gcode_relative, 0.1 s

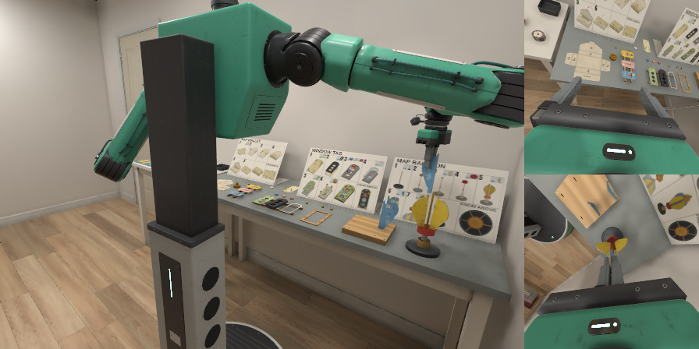R 497 -533 313, 1 0 -100, 84 -54 0, 2. L 330 560 302, 76 -22 -61, -17 -97 15, 110. Base. Camera -557 -529 500, 81 53 -26, 55 -83 2

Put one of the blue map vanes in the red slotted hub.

T1 G91 G1 X0.4 Y0.0 Z-18.1 A0.0 B0.0 C0.0 S0.0
